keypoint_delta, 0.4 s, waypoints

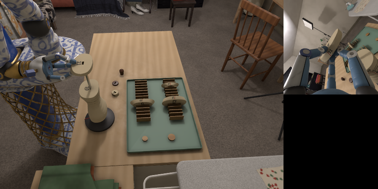R -252 450 536, 100 -1 9, 1 100 0, 8, tips 0 -17 145, 5 8 142, -6 8 142. Base. Camera 803, 0 75 66, 100 0 0

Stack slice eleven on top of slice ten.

R500515500499490500500499500t500524486i480484482m520484482 B500500500
